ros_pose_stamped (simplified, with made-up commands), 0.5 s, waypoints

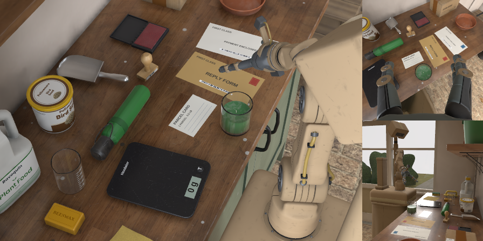R 285 -263 261, 67 -37 -64, -48 -88 0, 106, tips 0 -63 122, 10 62 123, -10 62 123. Camera -20 675 1245, 28 -56 -78, -90 -44 -1
pose: {position: {x: 0.2847, y: -0.2628, z: 0.2610}, orientation: {x: 0.879, y: -0.222, z: 0.409, w: 0.105}}
gripper: {position: 0.1059}
thumb: {thumb_x: 0.0000, thumb_y: -0.0635, thumb_z: 0.1223}
index: {index_x: 0.0097, index_y: 0.0625, index_z: 0.1232}
middle: {middle_x: -0.0097, middle_y: 0.0625, middle_z: 0.1232}

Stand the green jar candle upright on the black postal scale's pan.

pose: {position: {x: 0.2845, y: -0.2633, z: 0.1352}, orientation: {x: 0.879, y: -0.222, z: 0.409, w: 0.104}}
thumb: {thumb_x: 0.0000, thumb_y: -0.0634, thumb_z: 0.1223}
index: {index_x: 0.0097, index_y: 0.0623, index_z: 0.1233}
middle: {middle_x: -0.0097, middle_y: 0.0623, middle_z: 0.1233}
